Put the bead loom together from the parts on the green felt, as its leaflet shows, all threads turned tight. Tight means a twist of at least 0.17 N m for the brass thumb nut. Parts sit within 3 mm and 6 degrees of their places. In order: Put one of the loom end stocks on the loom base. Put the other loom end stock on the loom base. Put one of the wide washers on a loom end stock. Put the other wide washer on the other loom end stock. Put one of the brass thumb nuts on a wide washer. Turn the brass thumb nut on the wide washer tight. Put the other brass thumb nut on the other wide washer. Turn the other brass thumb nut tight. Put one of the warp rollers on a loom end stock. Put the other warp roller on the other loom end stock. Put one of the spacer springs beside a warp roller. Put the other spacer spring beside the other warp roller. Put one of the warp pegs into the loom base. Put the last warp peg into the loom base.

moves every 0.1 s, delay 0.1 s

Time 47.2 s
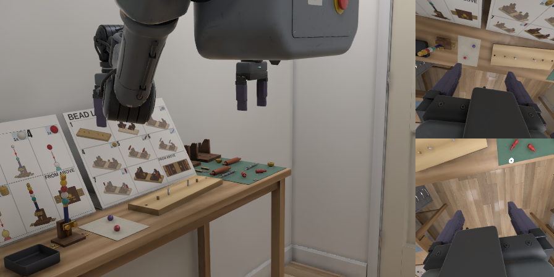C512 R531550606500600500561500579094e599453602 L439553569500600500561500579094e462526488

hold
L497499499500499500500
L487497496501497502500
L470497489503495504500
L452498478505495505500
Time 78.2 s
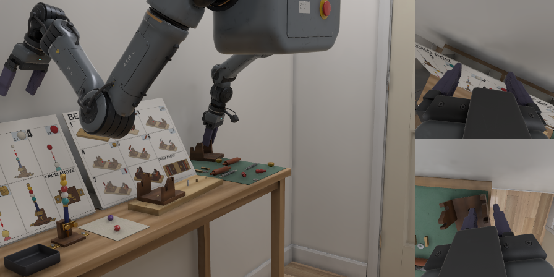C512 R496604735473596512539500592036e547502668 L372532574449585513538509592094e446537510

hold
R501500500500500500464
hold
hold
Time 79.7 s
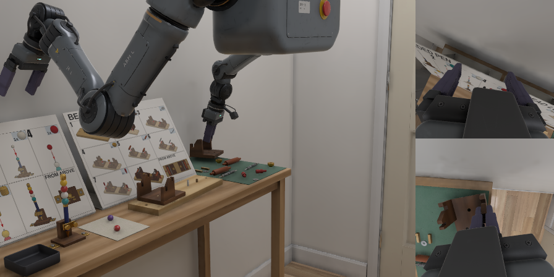C512 R497598735473596512538499592010e553499671 L372532574449585513538509592094e446537510

R500467486504484498500
R500475486504483498500
R500481486505482498500e516485506
R500484486505482497500
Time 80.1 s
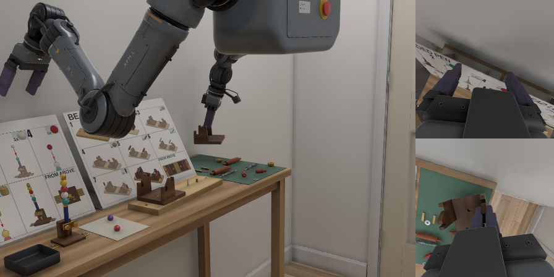C512 R497584730473596512515492598010e567491675 L372532574449585513538509592094e446537510

R500485486504482497500
R500486486504482497500
R501488487505483497500
R501489487505483497500
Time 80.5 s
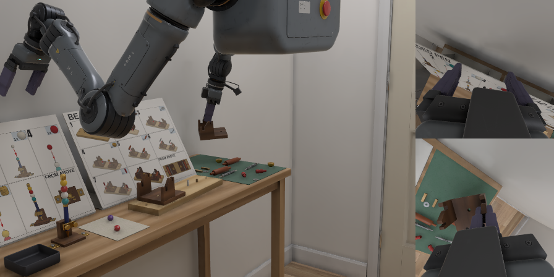C512 R497577723474596512487484598010e573486677 L372532575449585513538509592094e446537510

R500491486504482497500
R500492486504482497500
R500493487504483497500
R501494487504483497500
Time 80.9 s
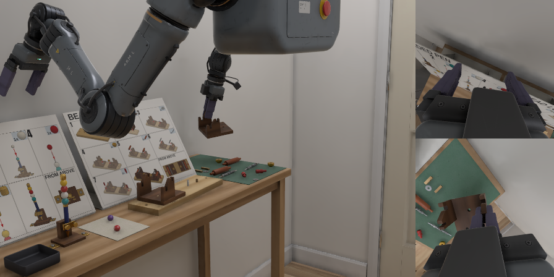C512 R497573717475596512461478589010e576483677 L372532574449585513538509592094e446537510

R501494487505483496500
R501495487505483496500
R500495486504482496500
R500496486504482496500
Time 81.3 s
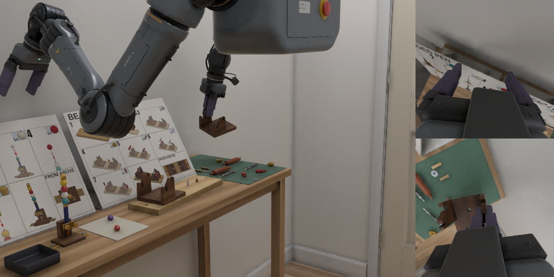C512 R497570711478597513435475572010e579481677 L372532574449585513538509592094e446537510

R500497487504483496500
R501498487504483496500
R501498487504483496500
R501498487504482496500e499494501
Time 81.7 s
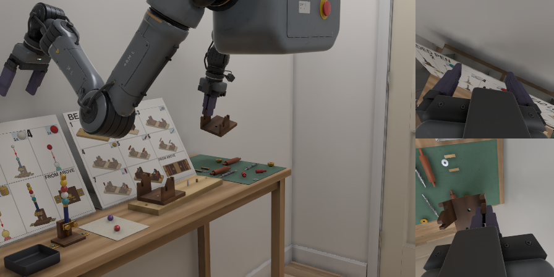C512 R497569706480597514419476553010e579480677 L372532574449585513538509592094e446537510

R500499487504482496500
R500499487503483496500
R501500486503483495500
R501500486504483495500
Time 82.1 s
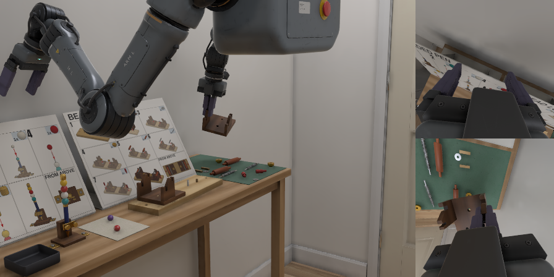C512 R498569700482597514406479527010e579479677 L372532574449585513538509592094e446538510

R500500486504482496500
R501499487503482496500
R501499487503483495500
R500500487503483495500
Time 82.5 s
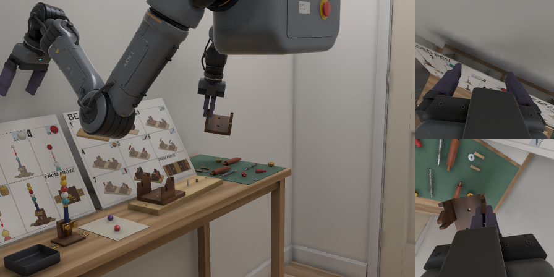C512 R498569694484598515401484500010e578478677 L372532574449585513538509592094e446538510

R500500486503482495500
R501500486503482495500
R501500487503483495500
R501500487503483495500
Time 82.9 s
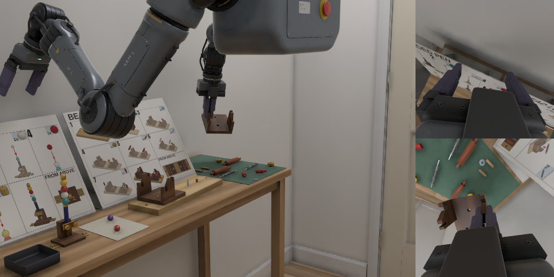C512 R498569688488598516404492472010e576478678 L372532574449585513538509592094e446538510

R500499487502482496500
R500499487502482496500e493496500
R501500487503483495500
R501500487503483495500
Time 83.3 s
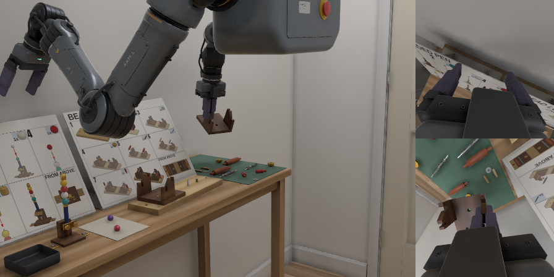C512 R498569682490598517415500447010e574477678 L372532575449585513538509592094e446537510

R501500487502482495500
R500499486502482495500
R501500487502483495500
R501500487502483495500
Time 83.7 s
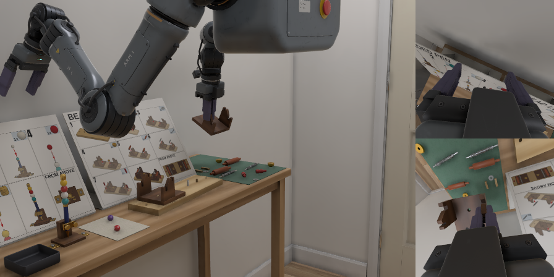C512 R499569676493598518433508427010e571477678 L372532575449585513538509592094e446537510

R500500487501482494500e487491501
R500500486501482494500e486489501
R501500487502483495500e487490500
R501501487502483495500e486488500
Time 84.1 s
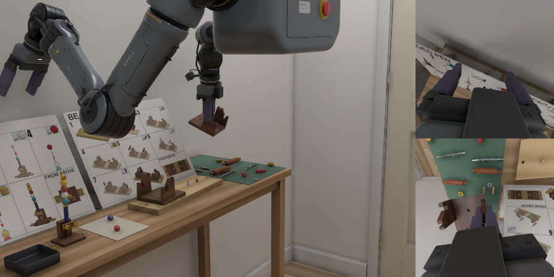C512 R499569670496598518456515411010e566474678 L372532574449585513538509592094e446538510

R500501487501483495500e487491500
R500501487501482494500e486496499
R502502486501482494500e484492499
R501501486501483494500e482490498
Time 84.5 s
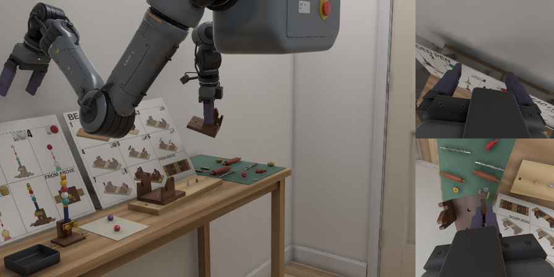C512 R499569664499598520483519403010e560471678 L372532575449585513538509592094e446537510

R500502487501483494500e483494498
R500503487500483494500e485498497 Le500501500
R501504487500483494500e485500497
R502503487500482494500
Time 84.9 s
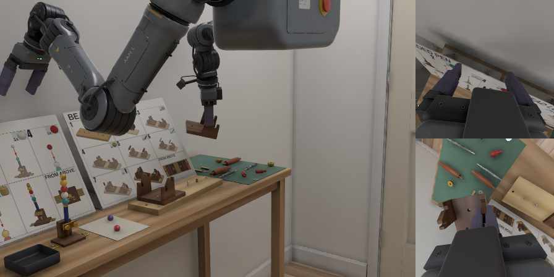C512 R499571658502598520510520403010e553468677 L372532574449585513538509592094e447537509

R500502487500482494500
R501505487500483494500
R501506487500483494500e479497494
R501506487500483493500e476493492
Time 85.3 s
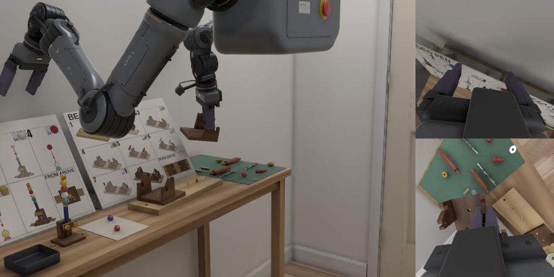C512 R500572652506598521538518409010e546469675 L372532575449585513538509592094e446537510

R500507487500483493500e475496491
R501508487500483493500e478500491
R501509487499484493500e481504492
R501511487499484493500e481507492
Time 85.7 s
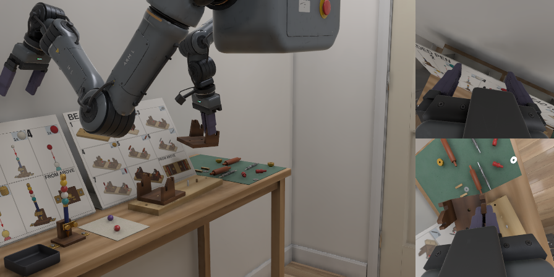C512 R500576645511597523565511425010e534468671 L372532574449585513538509592094e446537510

R500514487499483493500e480508491
R501519487499484494500e482512490 Le499501501
R501521491499488495500e486514492
R501522495499493497500e490514493
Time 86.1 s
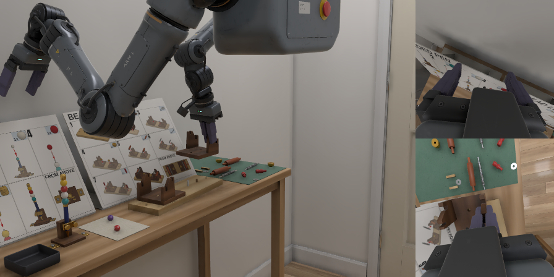C512 R501582640515596525581503441010e527471667 L372532574449585513538509592094e446538510

R500514498
hold
R500500500
hold
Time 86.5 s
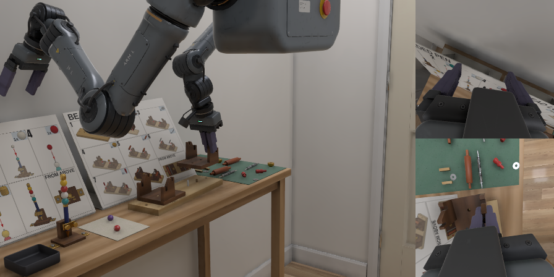C512 R501589639516596525584500446010e525475665 L372532575449585513538509592094e446537510

R499500498
R498500488500499500500
R496501477
R494502469
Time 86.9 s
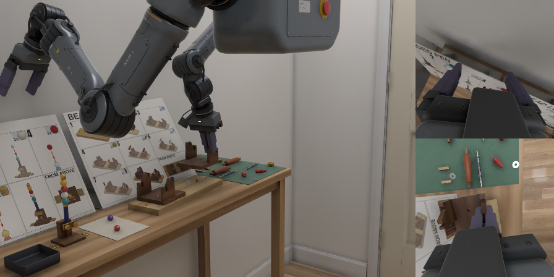C512 R500589637516596525584500446010e523476664 L372532575449585513538509592094e446537510

R493503468
R495506475
R497510485
R499512493500500500500
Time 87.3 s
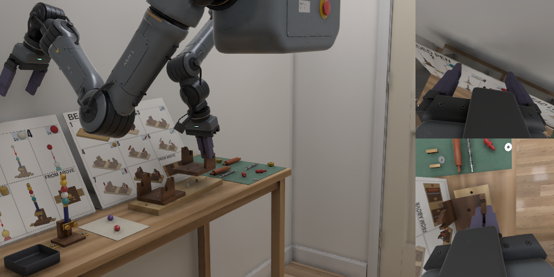C512 R498591624516596525585500447010e515480658 L372532574449585513538509592094e446537510

R500512498
R500511500
R500511501
R500511500
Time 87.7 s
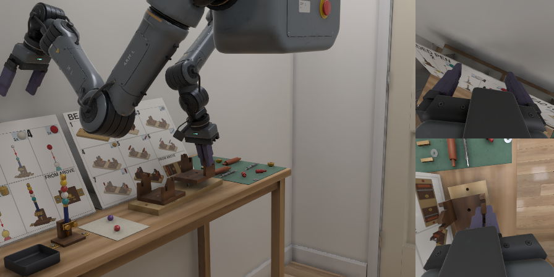C512 R498596622516596525585500447010e513484655 L372532575449585513538509592094e446537510

R500510500
R500506500
hold
hold
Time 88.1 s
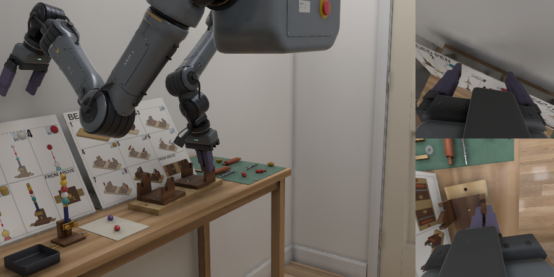C512 R498600622516596525585500447010e513487655 L372532574449585513538509592094e446537510

R500500500500500500518
hold
hold
hold
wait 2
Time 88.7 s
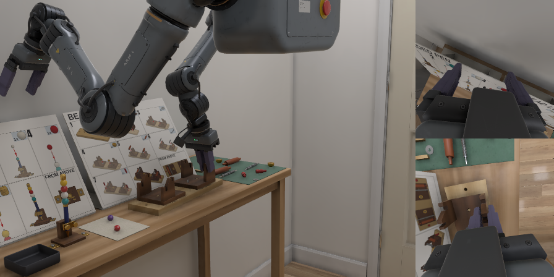C512 R498600622516596525585500447024e513487655 L372532575449585513538509592094e446537510

hold
hold
R501487501
R505475503499502501506
R515472509498506503500
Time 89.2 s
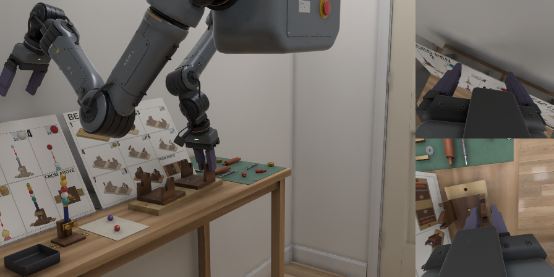C512 R498596623515596525584500446028e515483657 L372532574449585513538509592094e446537510

R527476516497510505500
R535484520495513506500
R539492522494514507500
R540499523494515507500
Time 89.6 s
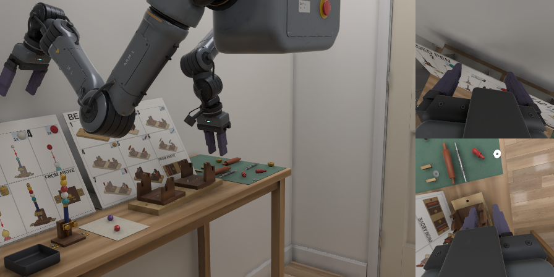C512 R508587629512598518576503435034e529477668 L372532575449585513538509592094e446537510

R540503523494515506500e587505524
R539509523493515506500e597514513
R539516522493515506500e588510501
R532526518495512504500e562510495
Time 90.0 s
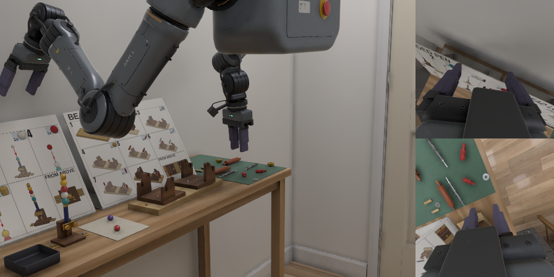C512 R526589639505600507559503419034e567479678 L372532575449585513538508592094e446537510

R522534513496509503500e539514493
R512533508498505502500e518514495
R506526504499502501500
R501514501
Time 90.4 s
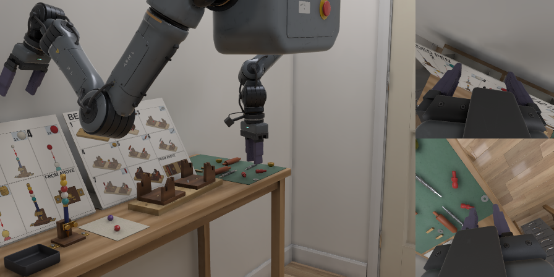C512 R536602645500600500547500412034e586484675 L372532574449585513538509592094e446538510

R500504500
hold
hold
R500508499
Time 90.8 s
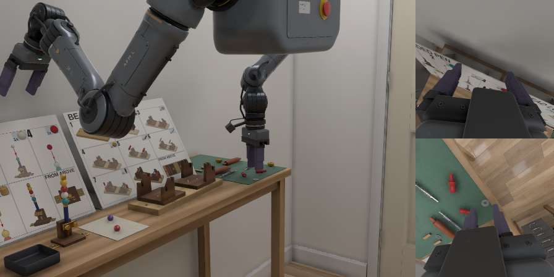C512 R537605645500600500547500412034e585486675 L372532575449585513538509592094e446538510

R501516499
R501517499
R500514500
R500513500501500501500
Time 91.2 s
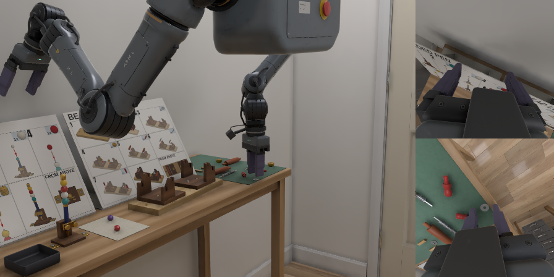C512 R537612645500600500547500412034e582490675 L372532574449585513538509592094e446538510

R500512500
R500507500500500500500
R500502500
hold
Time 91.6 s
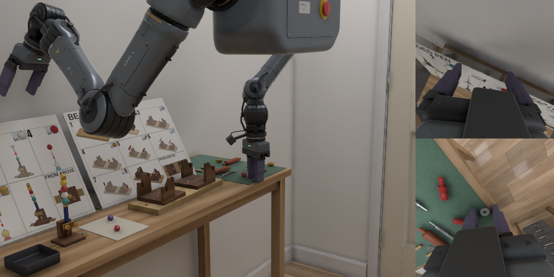C512 R537615645500600500547500412034e581491675 L372532575449585513538509592094e446537510

R500500500500500500466
hold
hold
hold
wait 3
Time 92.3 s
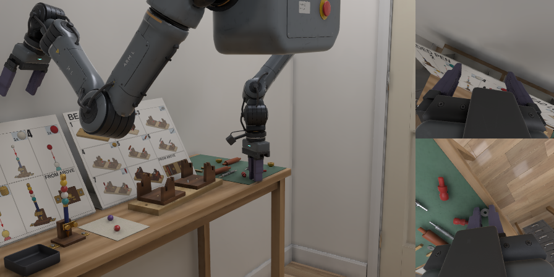C512 R537615645500600500547500412018e581491675 L372532575449585513538509592094e446538510

hold
hold
hold
R498487499
R496472498
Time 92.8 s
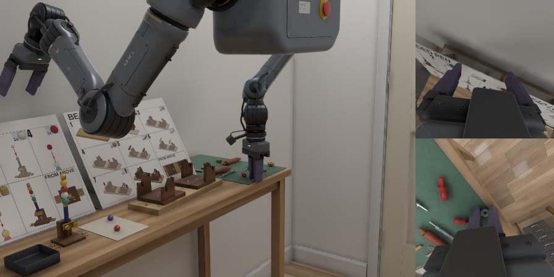C512 R537615645500600500547500412018e581491675 L372532574449585513538509592094e446538510

R490461496500501500500
R482457491500502500500
R472460486500502499500
R465467482500503499500e462492506
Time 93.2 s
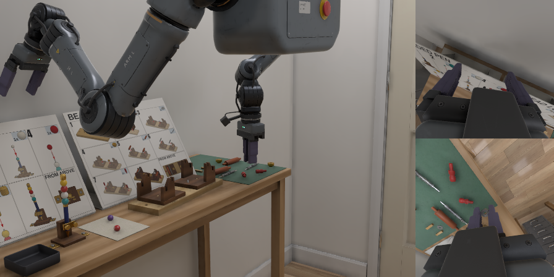C512 R531597642499600500545501411018e584485676 L372532575449585513538509592094e446538510

R458477479500504499500
R454487477500504499500
R452495476500504500500
R451499476500505500500
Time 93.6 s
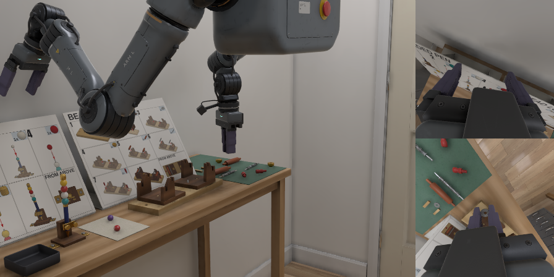C512 R509588631500600500539500408018e557485676 L372532574449585513538509592094e446538510

R452502476500505500500
R452505476500504501500e449507482
R456513478500503500500
R462521482500503500500
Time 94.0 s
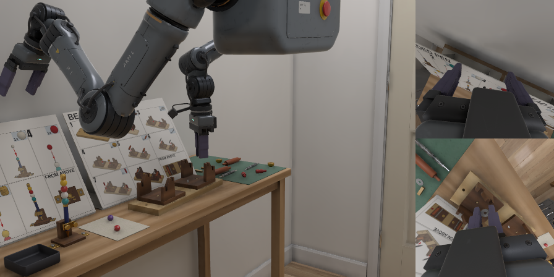C512 R491590622500600500534500406018e539488671 L372532575449585513538509592094e446538510

R476525488
R490524495500501501500
R498515500
hold
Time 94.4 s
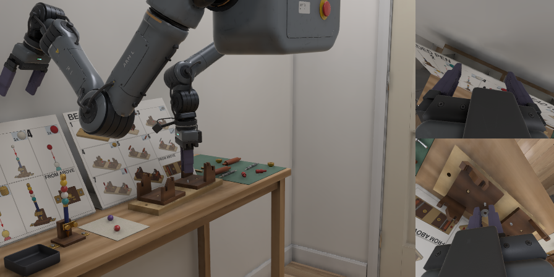C512 R482601618500600500531500405018e528495663 L372532574449585513538509592094e446538510

hold
hold
R502507500
R502513500
